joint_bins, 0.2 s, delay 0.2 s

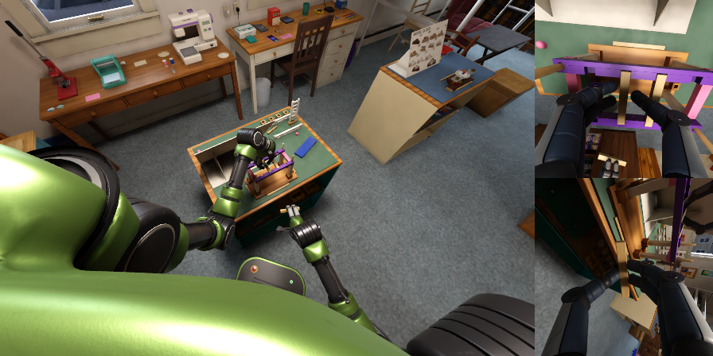R joints -41 -21 118 -4 -82 14, 392 5 139, 73 37 -57, 51 26 82, 7, tips 0 -13 145, 12 12 146, -12 11 146. L joints 0 11 99 25 -80 139, 574 179 181, 0 3 -100, 73 -68 -2, 19, tips 0 18 145, 12 -17 146, -12 -18 146. Torso joints 726. Base. Camera 96 20 934, 47 15 -87, 30 -96 0

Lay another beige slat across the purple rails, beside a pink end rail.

129 130 128 128 124 124 0 128 128 128 128 128 128 128 128 128 128 129 131 128 125 129 41 128 128 128 128 128 128 128 128 128 128 128 128 128
